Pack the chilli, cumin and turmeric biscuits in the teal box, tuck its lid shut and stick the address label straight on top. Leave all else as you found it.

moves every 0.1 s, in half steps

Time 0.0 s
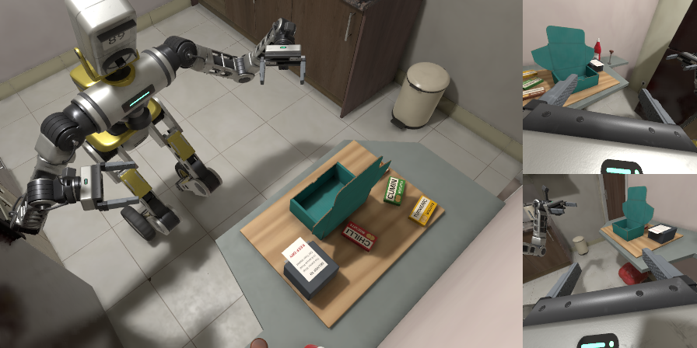C557 R411703375594521527529491405110e315748371 L508697457493512401400505507110e473749530

hold
B500500503
B501500510
B502500521
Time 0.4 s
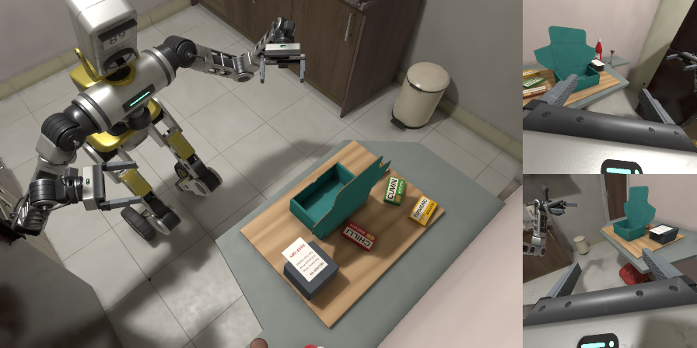C557 R412703375594521528530491405110e317748370 L508697458495512401400505506110e472749531

B502500532
R502500501 L501500503 B503500542
B504500550
B504500558
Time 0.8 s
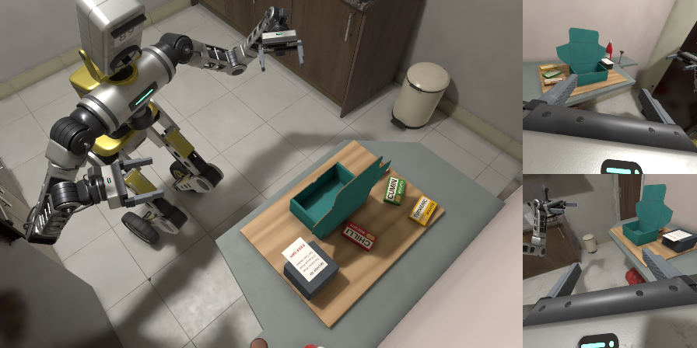C557 R426704380589521541544491410110e330748362 L509697476509512401400505492110e464749541

B504500565
L499500502 B505501571
B506501575
R502500501 B506500577
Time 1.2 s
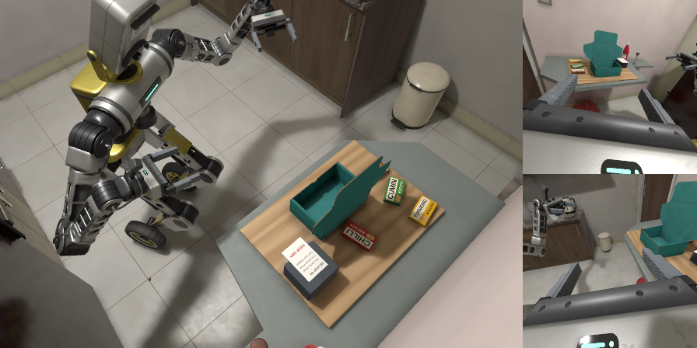C557 R443703389579521557560491420110e354748353 L506697500527511405404505473110e448749556

B506500579
B506500579
B505501578
B505501574
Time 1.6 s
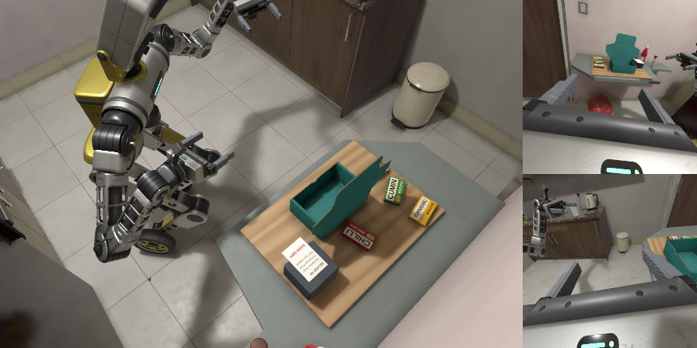C557 R462704405563521574577491437110e384748348 L496697528549512414413505451110e426749568

B505500570
B505500565
B504500558
B504500550
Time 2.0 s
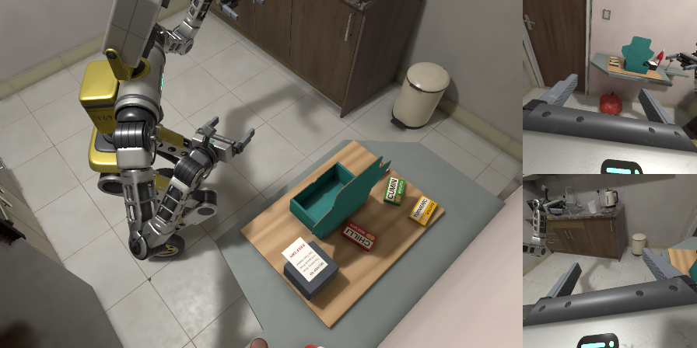C557 R474703423546522586589491455110e409748350 L482697550567511427426505433110e407749574

R498500499 L501500498 B503500541
R499500497 B502500531
L501500498 B501500521
B501500511
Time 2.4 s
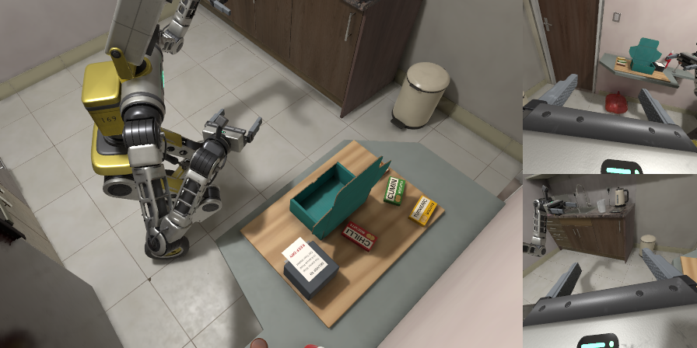C557 R478703431538521590592491463110e421748353 L475697558573512433432505427110e396749576

L501500498 B502500500
B506500490
B511500480
B516500471
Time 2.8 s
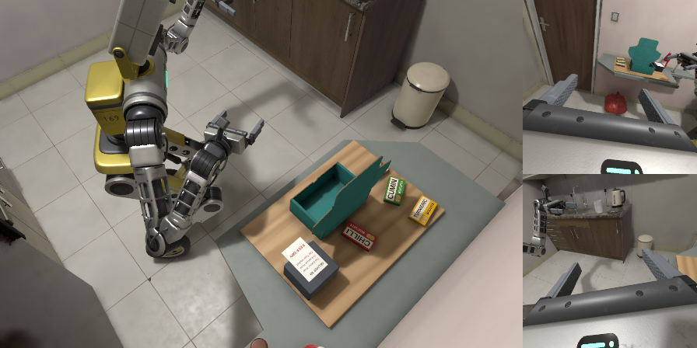C557 R479703429541521589591491460110e421748353 L480697556571511431430505429110e402749576

R499500497 L503500499 B521499462
B526499453
B531499445
L503500499 B534498439
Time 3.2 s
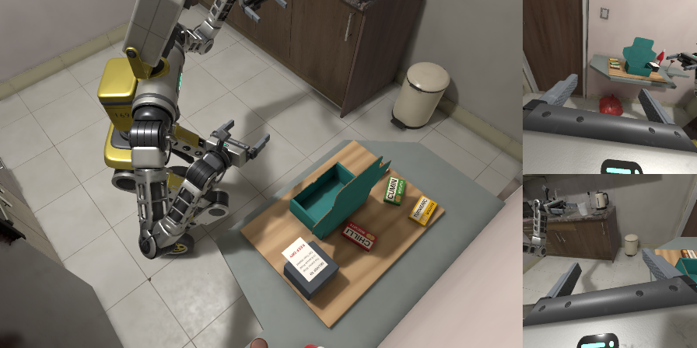C557 R485703415555521581584491446110e416748351 L507697541559511420419505441110e428749574

B537498433
B540497428
B542497424
B543497421
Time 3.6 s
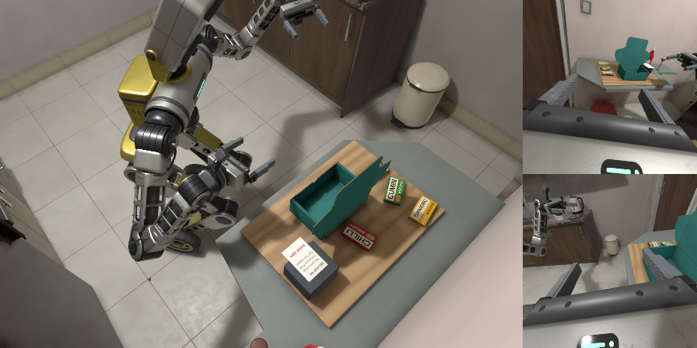C557 R490703399569521569572491431110e408748349 L535697518542512410409505458110e469748564

B544497420
B544496420
B544496421
B543497422
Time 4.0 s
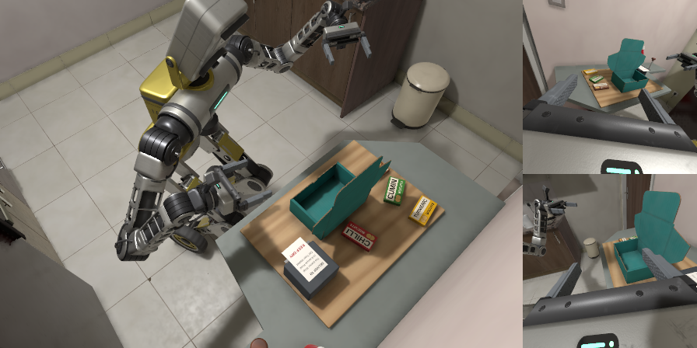C557 R490703377584521550553491416110e400748348 L563697481519512403402505481110e510748543

B541498426
B538498431
B535498437
B531498443
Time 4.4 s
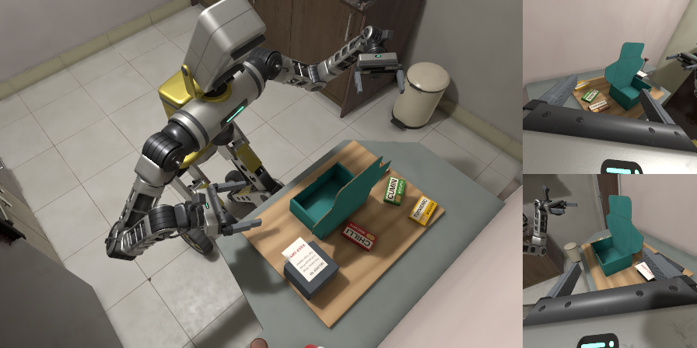C557 R486703356593521529532491406110e392748349 L582697441496512401400505505110e542748516

B527498450
B523499458
L499500502 B518500467
B513500477
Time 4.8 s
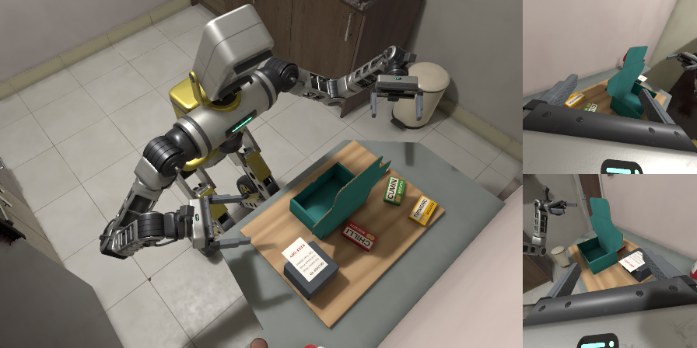C557 R482703346596521518520491402110e387748351 L587697419484512402401505516110e558749496

B507500487
R502500501 L498500504
L500500504
hold
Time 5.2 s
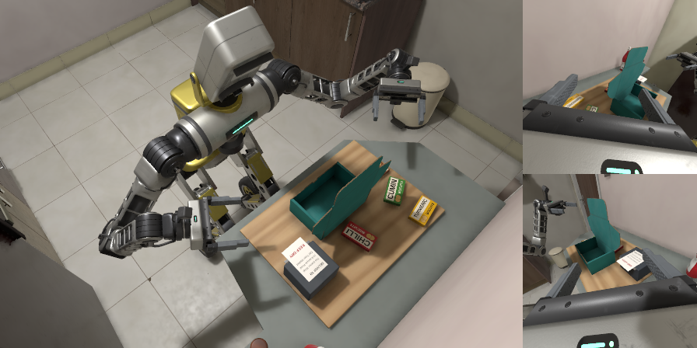C557 R482703345596521517519491402110e387748351 L587697417483511402402505518110e560749493

hold
L502510496504502500500
L505522489510502498500
L509538480518504495500
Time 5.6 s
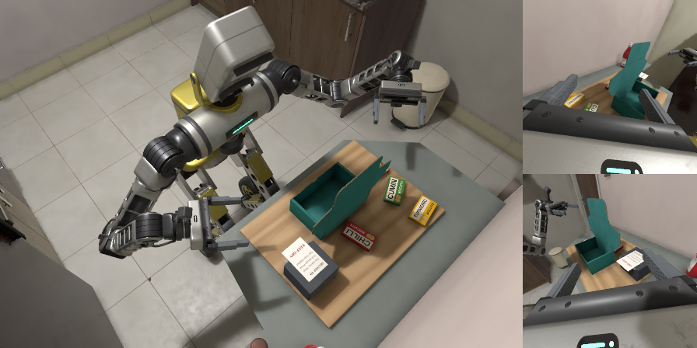C557 R482703345596521517519491402110e387748351 L588700416482515403402505519110e560748493

L511554472525506494500
L513566468529508494500
L515572467532508493465
L518572466532508493500
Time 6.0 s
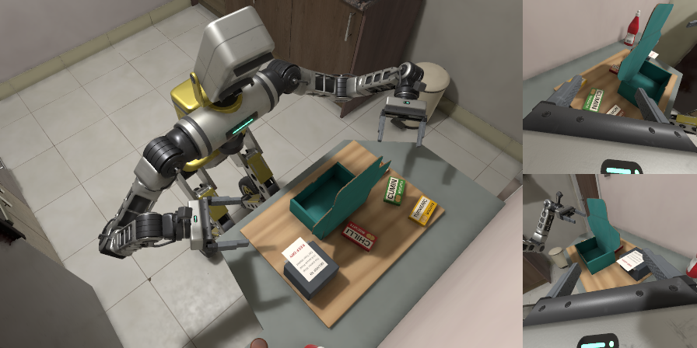C557 R482703345596521517519491402110e387748351 L591713409478536409403505525096e564743495

L517570468532508493500
L515570467532508493500e525478479
L515570467532506493500e523482469
L516568470532506493500
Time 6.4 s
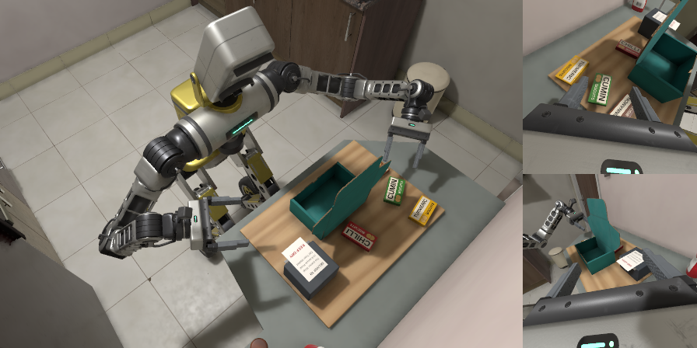C557 R482703345596521517519491402110e387748351 L595731401475560424406502533075e570737490

L515560474528506493500
L511544481520506496500
L506526487512504497500
L503510495
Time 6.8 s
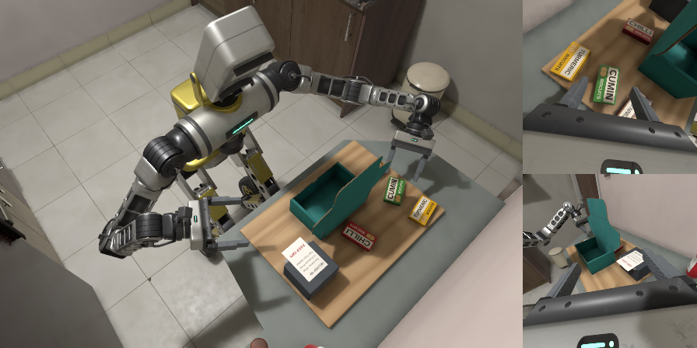C557 R482703345596521517519491402110e387748351 L597739397474571434407500537075e573735484

L501502498
hold
hold
L499506497
L498514495
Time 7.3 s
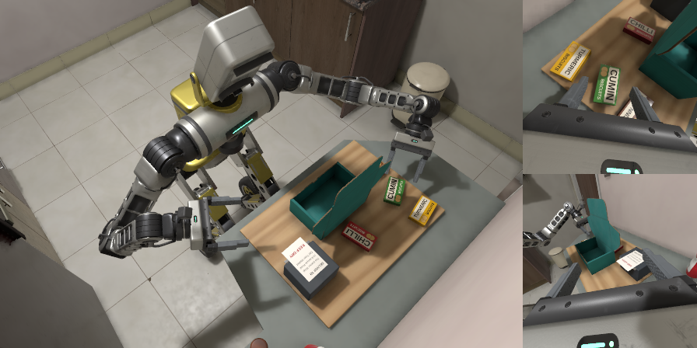C557 R482703345596521517519491402110e387748351 L597740397474571434407500537075e573735484

L494528489
L494538484
L493542481
L493540481
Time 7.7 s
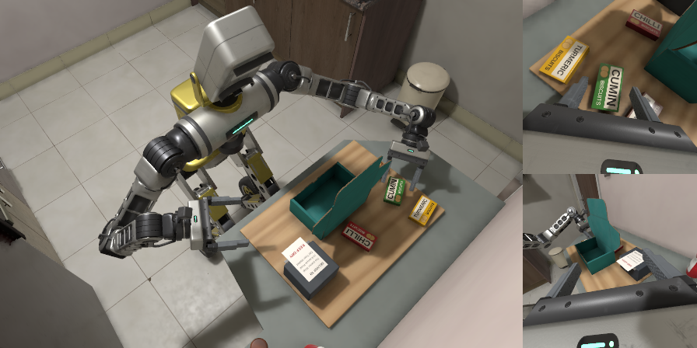C557 R482703345596521517519491402110e387748351 L595748393474571434407500537075e571738483

L495530487
L497520492
hold
hold
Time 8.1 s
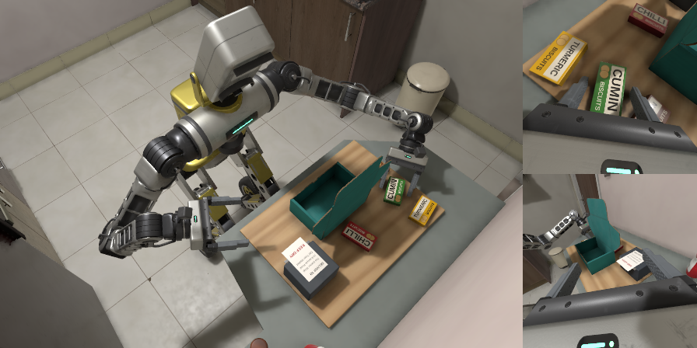C557 R482703345596521517519491402110e387748351 L595752392474571434407500537075e570740482

L500500500500500500471
hold
hold
hold
L500498500
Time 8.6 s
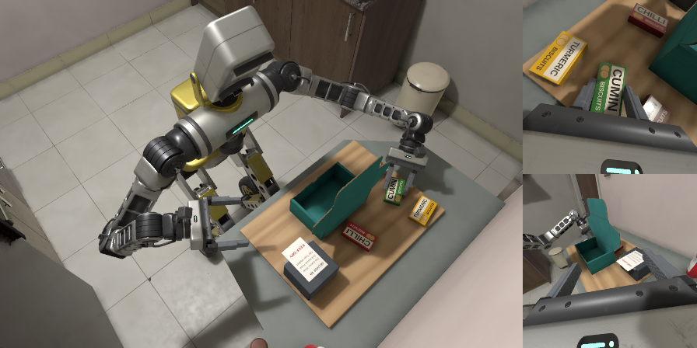C557 R482703345596521517519491402110e387748351 L595752392474571434407500537049e570740482

L501492503
L502484505
L504468511
L507454514
